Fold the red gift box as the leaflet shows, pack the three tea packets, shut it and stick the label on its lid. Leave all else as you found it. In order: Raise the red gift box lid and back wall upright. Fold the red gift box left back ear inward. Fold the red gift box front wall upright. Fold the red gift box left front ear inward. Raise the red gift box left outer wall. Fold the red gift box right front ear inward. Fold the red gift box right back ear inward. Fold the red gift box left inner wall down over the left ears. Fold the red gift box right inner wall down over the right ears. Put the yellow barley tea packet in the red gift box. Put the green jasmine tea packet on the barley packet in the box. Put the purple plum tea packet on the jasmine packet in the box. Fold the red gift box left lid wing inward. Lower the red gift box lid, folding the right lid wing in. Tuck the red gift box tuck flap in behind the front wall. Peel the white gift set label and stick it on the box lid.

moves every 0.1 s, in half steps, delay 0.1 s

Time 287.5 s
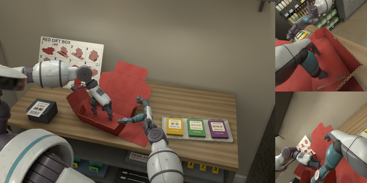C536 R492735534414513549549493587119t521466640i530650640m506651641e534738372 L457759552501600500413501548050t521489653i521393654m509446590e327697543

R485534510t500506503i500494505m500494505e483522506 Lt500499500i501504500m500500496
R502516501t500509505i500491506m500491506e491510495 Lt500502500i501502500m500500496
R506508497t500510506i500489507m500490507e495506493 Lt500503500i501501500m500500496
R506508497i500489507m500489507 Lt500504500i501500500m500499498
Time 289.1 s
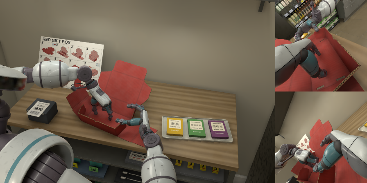C536 R490742534414511550549489586101t522500653i529604654m506638650e526747371 L457759552501600500413501549046t522487653i521394654m509446590e327697543

R498504499503500499500t499510500i500495500
R498506499503500499500t499511500i500496500
R499506502503500499500t498511500
R499506502503500499500t499504500i500497500m500497501
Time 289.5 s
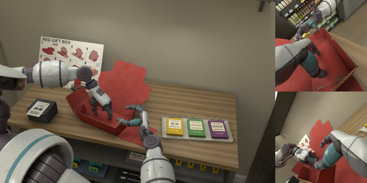C536 R489742533414511551549487586084t523512653i529596654m506639650e524749370 L457759552501600500413501549047t522487653i521394654m509446591e327697543

R500506500503500499500t500515499i500489499m500492502
R500508500503500499500t501527495i500481496m500488502
R500508500503500499500t501530494i500481496m500488502
R500510500503500499500t501526492i500482495m499486503
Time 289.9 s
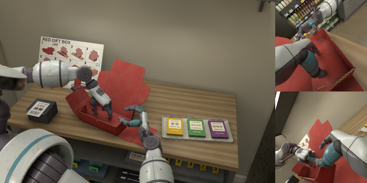C536 R489743533415511551549484586057t524530652i529584653m507632651e522751370 L457759552501600500413501549047t522487653i521394654m509446591e327697543

R498510499504500500500t501517495i500486497m499484504
R497510501503500499500i500489498m498484502
R497512501503500499500t499501501i500494500
R500514500503500499500t499488504i500513503
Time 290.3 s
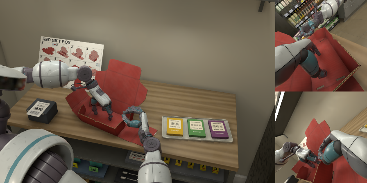C536 R489743532415510551549480585019t524553646i529568650m508618655e518755369 L457759552501600500413501549047t521487653i521394654m509446591e327697543

R500514500t498483505i500518503m498498500
R497514501500498500500t498480505i500518503m498500500
Rt497482504i500511502m498501500
R497514501499500502500t495484503i500506501
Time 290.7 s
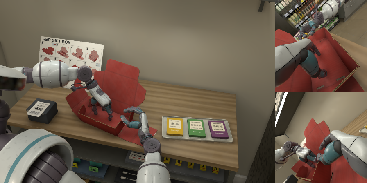C536 R489744531415510552548477584033t527544650i529584653m508611655e515757369 L457759552501600500413501549047t521487653i521394654m509446591e327697543

Rt495487502i500504500m498501500
Rt495487501i500503500
R499512502
Rt494489501
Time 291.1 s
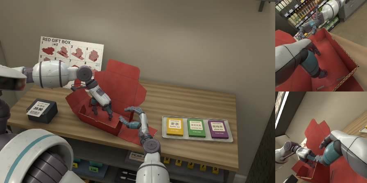C536 R488744531415510552549476584045t528537652i530591654m508614654e514758369 L457759552501600500413501549047t521487653i521394654m509446591e327697543

Rt494494501i500498500m498498500
R499512502495498502500
R501506503488498509500t493479503i500514501m498507499
R503502504481498514500t494457500i500537497m498516497
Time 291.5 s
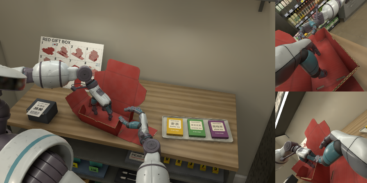C536 R488744532415510552549477584046t528536651i529590654m508614654e515758369 L457759552501600500413501549047t521487653i521394654m509446591e327697543

R502500505478500515500t494445495i500541495m498523495
R502502505476500514500t494454491i500532493m498518496e569426499
R502500505475498516500t494469489m497514496
R506498506478500515500t498488494
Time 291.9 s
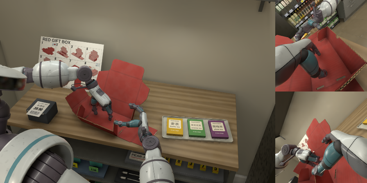C536 R488742532414508550550493586119t523483649i530633650m509638649e526746369 L457759552501600500413501549047t521487653i521394654m509446591e327697543

R506502506t501500500m495503499
R502506505493500505500t501505503m494499500
Rm494497501
R499508502t499503501m493496501
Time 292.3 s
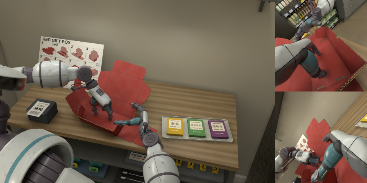C536 R489741533414507550550503586119t522473645i530639648m509646647e533738370 L457759552501600500413501549047t521487653i521394654m509446591e327697543

R496508498m493495502
R496510495496498503500m493494502
R496510495m493494502
R494510494m493494502
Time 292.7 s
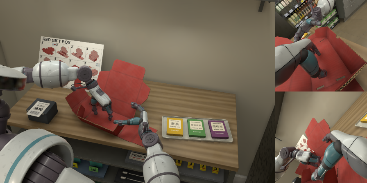C536 R489740532414507550550502586119t521477647i530639648m507644648e533738369 L457759552501600500413501549047t521487653i521394654m509446591e327697543

R493512496495500504500m493494502
R493512496
R493512496495498504500
R493514496495498504500
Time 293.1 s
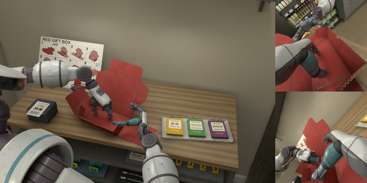C536 R488740531414508550551501586119t521477647i530639648m507640649e533738368 L457759552501600500413501549047t521487653i521394654m509446591e327697543

R489514496
R487514495
R486514492m493498500
R485518490495498504500
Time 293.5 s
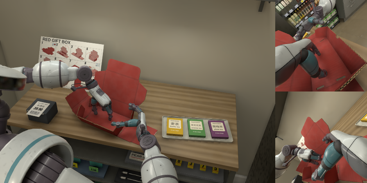C536 R486740529414508550550500586119t521477647i530639648m506639649e533738367 L457759552501600500413501549047t521487653i521394654m509446591e327697543

R486524488501498503500
R489526487504498502500m493500500
R490526490501498503500
R494522494498500504500m492501500
